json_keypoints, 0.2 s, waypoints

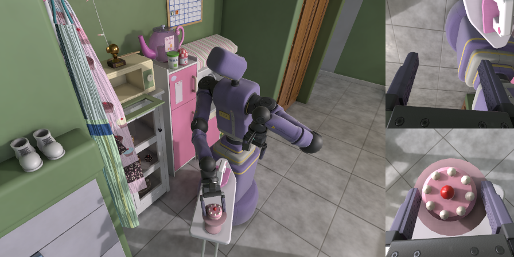R 505 216 675, 45 59 -67, 79 -61 0, 68. L 272 222 826, 0 0 -100, 0 -100 0, 68. Camera 933 477 1445, -60 -53 -60, -66 75 1
{"right": {"points": [450.2, 145.2, 755.3, 470.1, 242.7, 675.1, 539.5, 188.6, 674.8]}, "left": {"points": [272.5, 222.2, 946.2, 272.4, 178.2, 826.2, 272.4, 266.2, 826.2]}}

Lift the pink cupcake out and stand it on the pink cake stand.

{"right": {"points": [450.0, 144.7, 757.8, 469.8, 242.1, 677.4, 539.2, 188.0, 677.2]}, "left": {"points": [272.9, 222.1, 946.0, 272.6, 178.2, 825.9, 272.7, 266.2, 826.0]}}
